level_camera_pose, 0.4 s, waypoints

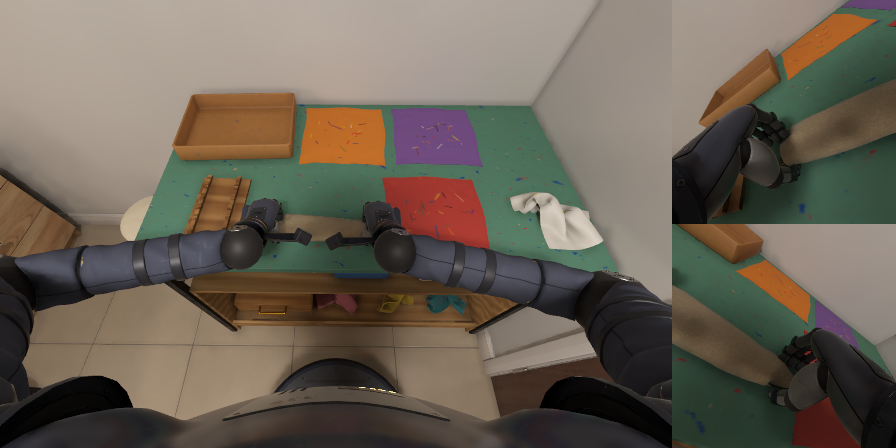R 77 603 360, -6 98 20, 4 -20 98, 40, tips 15 19 125, 21 74 126, 4 74 125, -12 75 122, -27 76 109. L -141 603 367, 5 98 20, 7 20 -98, 42, tips 15 -17 124, 21 -74 125, 4 -74 125, -12 -75 122, -27 -77 109. Base. Head 0 58. Camera 1403, 0 85 53, 100 0 0
R519651340494598520504480598040t500500500i500500500m500500500r500500500l500500500 L465651342505598520507520402042t500500500i500500500m500500500r500500500l500500500 B500500500 E500500

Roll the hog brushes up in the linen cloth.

R519651340494598517504483598042i500501500 L465651342505598518507517402042t500499500 E501500
